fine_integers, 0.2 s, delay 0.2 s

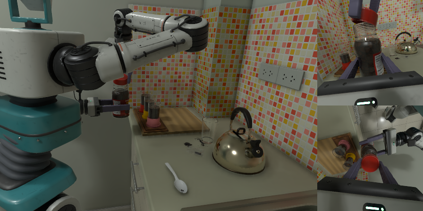R 389 -74 252, 23 25 -94, -39 91 15, 64. L 406 -86 130, 74 -67 0, -67 -74 1, 76. Base. Camera -332 -654 437, 84 45 -32, 48 -87 5
38870,-7448,25226,-5448,27970,2973,6403,40559,-8608,12961,17906,-6834,17874,7619,0,0,0

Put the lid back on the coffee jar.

39173,-7011,24841,-5790,29517,1364,5438,40478,-8641,13033,17880,-6907,17906,6621,24,1,1
